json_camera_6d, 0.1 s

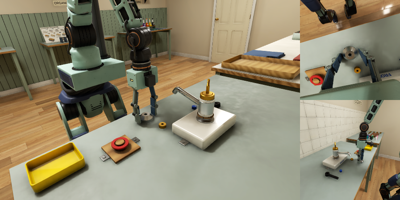R -16 54 680, 7 90 44, 76 -33 56, 68. Base. Camera 374, -6 -90 -44
{"arm": {"position": [-0.016, 0.054, 0.680], "rotation": [-0.650, -0.297, 0.699, 0.757, -0.332, 0.563], "gripper": 0.068}, "base": [0.000, 0.000, 0.000]}

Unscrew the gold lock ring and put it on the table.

{"arm": {"position": [-0.018, 0.016, 0.661], "rotation": [-0.650, -0.296, 0.700, 0.757, -0.333, 0.563], "gripper": 0.068}, "base": [0.000, 0.000, 0.000]}
